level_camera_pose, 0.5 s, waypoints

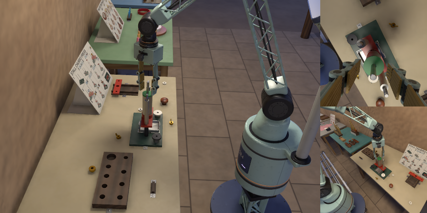R -29 912 1471, 0 100 0, -81 0 59, 65. Base. Camera 1185, 2 57 82, 100 -4 0
R493728618500600500419500559065 B500500500

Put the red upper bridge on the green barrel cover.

R489706625500600500417500555057
